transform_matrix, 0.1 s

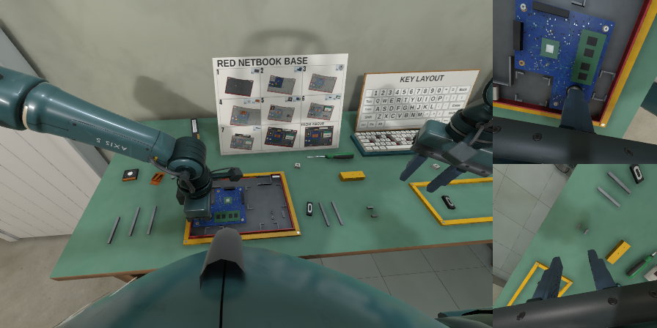R 325 -392 974, 0 0 -100, 66 75 0, 39. L 354 76 845, 1 0 -100, -100 0 -1, 0. Base. Head -5 48. Camera 107 -7 1301, 67 -6 -74, -9 -100 0
right matrix: -0.750 0.661 0.003 0.325 0.661 0.750 0.000 -0.392 -0.002 0.002 -1.000 0.974; gripper: 0.039
left matrix: -0.004 -1.000 0.008 0.354 -1.000 0.004 0.002 0.076 -0.002 -0.008 -1.000 0.845; gripper: 0.000
base: 0.000 0.000 0.000
head: -0.085 0.837

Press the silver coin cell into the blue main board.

right matrix: -0.750 0.661 0.002 0.325 0.662 0.750 0.000 -0.392 -0.001 0.002 -1.000 0.974
left matrix: 0.005 -1.000 0.006 0.357 -1.000 -0.005 0.001 0.078 -0.001 -0.006 -1.000 0.875
